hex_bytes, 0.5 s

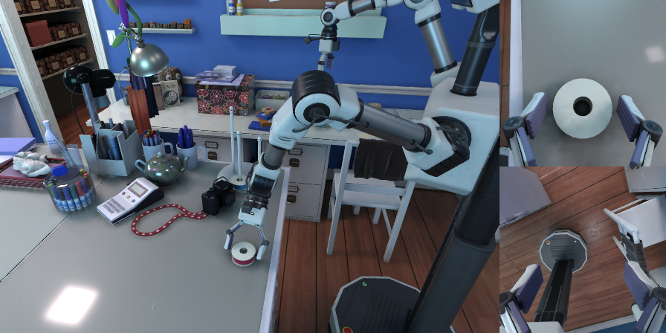R 325 361 1370, 0 100 0, 53 0 85, 96. L -22 661 611, -28 71 -65, -92 -1 38, 85. Camera 684, 0 53 85, 100 1 0

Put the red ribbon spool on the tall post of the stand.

8007FF8008008008000007FF803807800800800630
